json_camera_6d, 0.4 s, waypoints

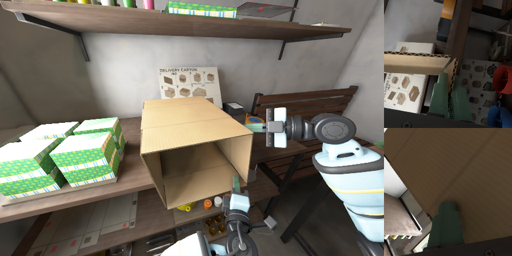R 167 0 432, -84 0 54, -4 100 -7, 0. L 163 197 477, 24 -48 84, 0 87 49, 3. Base. Head -15 29. Camera 405, 0 -87 -49
{"right": {"position": [0.167, 0.000, 0.432], "rotation": [0.537, 0.079, 0.840, -0.041, 0.997, -0.067], "gripper": 0.000}, "left": {"position": [0.163, 0.197, 0.477], "rotation": [0.972, 0.116, -0.206, 0.001, 0.869, 0.495], "gripper": 0.003}, "base": [0.000, 0.000, 0.000], "head": [-0.264, 0.509]}

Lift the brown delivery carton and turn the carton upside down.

{"right": {"position": [0.253, -0.004, 0.458], "rotation": [0.537, 0.079, 0.840, -0.042, 0.997, -0.067], "gripper": 0.000}, "left": {"position": [0.163, 0.198, 0.478], "rotation": [0.969, 0.118, -0.217, 0.003, 0.873, 0.487], "gripper": 0.000}, "base": [0.000, 0.000, 0.000], "head": [-0.264, 0.509]}
